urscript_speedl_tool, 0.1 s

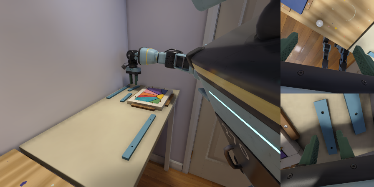R -54 286 931, 0 100 0, -81 0 58, 35. L -218 65 5, 0 100 0, 9 0 100, 110. Base. Camera 336, 0 37 93, 100 1 0

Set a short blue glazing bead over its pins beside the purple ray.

speedl(in_tool([-0.039, 0.002, 0.103, 0.00, 0.00, 0.00]), a=5) # right
rq_move(174) # right
speedl(in_tool([0.000, 0.000, 0.000, 0.00, 0.00, 0.00]), a=5) # left
rq_move(0) # left
set_base([0.000, 0.000, 0.00])
